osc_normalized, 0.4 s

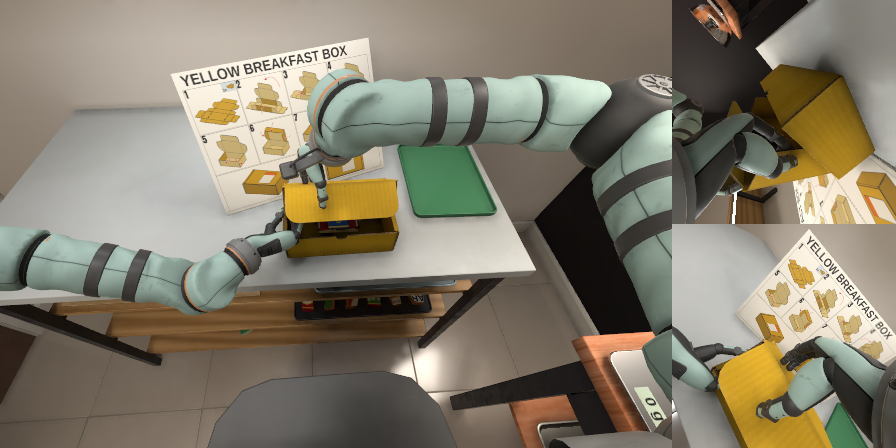R 454 8 1031, -13 0 -99, 93 36 -12, 58, tips 13 4 105, 17 74 105, 3 75 105. L 463 66 959, 99 -10 -13, 10 99 -1, 0, tips 13 -34 103, 19 -44 105, 3 -45 105. Base. Camera 113 -4 1403, 58 -4 -81, -7 -100 1

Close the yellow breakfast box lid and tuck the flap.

[0.000, -0.007, -0.003, 0.000, 0.000, 0.000, -0.45, 0.000, 0.000, 0.000, 0.000, 0.000, 0.000, 0.000, 0.000, 0.000, 0.000, 0.000, 0.000, 0.000, 0.000, 0.000, 1.00, 0.000, 0.031, 0.018, 0.005, -0.025, 0.013, 0.000, 0.000, 0.000, 0.000, 0.000, 0.000]
